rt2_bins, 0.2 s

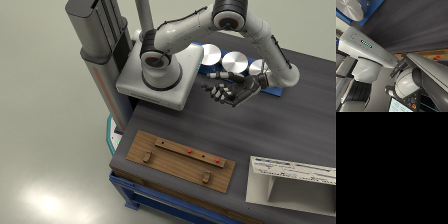R 267 -14 401, -85 -29 43, -31 -39 -87, 16, tips 21 40 177, 22 93 178, 9 62 105, -14 57 94, -30 56 85. Base. Camera 505 -752 1748, -23 38 -90, 93 36 -9

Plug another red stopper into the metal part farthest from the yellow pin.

0 128 124 128 108 120 110 225 128 128 128 128 128 128 128 128 128 128 128 128 128 128 128 128 128 128
